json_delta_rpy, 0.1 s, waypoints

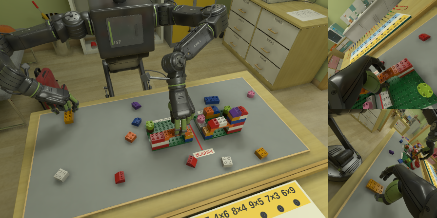R 372 -319 65, -2 0 -100, 0 100 0, 48, tips 15 15 124, 24 78 125, 7 78 125, -10 40 66, -22 39 60. L 610 69 99, 2 -2 -100, -100 2 -2, 41, tips 15 -19 125, 24 -75 125, 6 -75 125, -10 -41 65, -22 -39 59. Base. Camera 1051 -123 673, -66 22 -71, 31 95 1

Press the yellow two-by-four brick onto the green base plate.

{"right": {"position": {"x": -0.1, "y": -0.5, "z": -0.2}, "rotation": {"roll": -0.1, "pitch": 0.0, "yaw": 0.0}, "grip": 0.49, "thumb": {"thumb_x": 0.1, "thumb_y": -0.1, "thumb_z": 0.0}, "index": {"index_x": 0.0, "index_y": 0.2, "index_z": 0.0}, "middle": {"middle_x": -0.5, "middle_y": 0.5, "middle_z": 0.0}, "ring": {"ring_x": 0.0, "ring_y": 0.0, "ring_z": 0.1}, "little": {"little_x": 0.2, "little_y": -0.7, "little_z": 0.0}}, "left": {"position": {"x": -15.3, "y": 0.5, "z": -0.9}, "thumb": {"thumb_x": 0.0, "thumb_y": -0.1, "thumb_z": 0.0}, "index": {"index_x": 0.1, "index_y": -0.4, "index_z": 0.0}, "middle": {"middle_x": 0.0, "middle_y": 0.1, "middle_z": 0.9}, "ring": {"ring_x": 0.0, "ring_y": 0.9, "ring_z": 0.4}, "little": {"little_x": 0.9, "little_y": -0.1, "little_z": -0.8}}, "base": {"forward": -0.1, "left": 0.3, "turn_left": 0.0}}
